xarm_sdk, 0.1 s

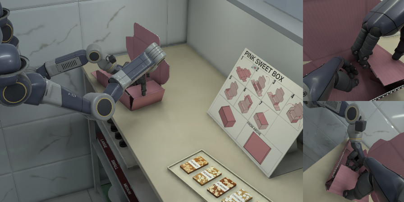R 582 69 85, 4 6 -100, -5 100 5, 69, tips 18 3 125, 24 87 125, 7 88 124, -13 59 121, -20 39 56. L 579 145 18, 11 -43 -90, -98 -18 -3, 6, tips 15 -35 124, 24 -58 126, 6 -54 122, -10 -40 66, -21 -39 60. Base. Camera 45 -1352 984, 32 78 -54, 92 -38 0
right.set_servo_cartesian([581.6, 69.3, 85.4, 176.9, 2.3, -177.1])
right.set_gripper_position(614)
right.move_thumb(18.0, 3.4, 124.9)
right.move_index(23.9, 87.3, 125.1)
right.move_middle(7.3, 88.2, 124.5)
right.move_ring(-13.1, 58.6, 121.4)
right.move_little(-20.5, 39.2, 56.2)
left.set_servo_cartesian([579.3, 145.4, 18.3, -178.1, -26.2, -80.2])
left.set_gripper_position(57)
left.move_thumb(15.4, -34.6, 124.4)
left.move_index(23.6, -58.3, 125.6)
left.move_middle(6.0, -53.6, 122.2)
left.move_ring(-9.8, -40.5, 66.5)
left.move_little(-21.4, -39.4, 59.9)
base.move(0.0, 0.0, 0.0)

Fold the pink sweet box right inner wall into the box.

right.set_servo_cartesian([583.8, 67.1, 91.6, 178.6, 4.8, -178.5])
right.set_gripper_position(659)
right.move_thumb(15.6, -1.8, 124.0)
right.move_index(23.9, 87.6, 125.1)
right.move_middle(7.4, 88.1, 124.4)
right.move_ring(-14.3, 63.4, 124.2)
right.move_little(-20.4, 39.3, 56.2)
left.set_servo_cartesian([575.6, 143.4, -0.7, -180.0, -26.0, -79.4])
left.set_gripper_position(114)
left.move_thumb(14.5, -35.5, 124.2)
left.move_index(23.4, -58.6, 126.0)
left.move_middle(6.0, -69.7, 131.2)
left.move_ring(-9.9, -40.5, 66.6)
left.move_little(-21.3, -39.2, 59.3)
base.move(-0.1, 0.1, 0.0)
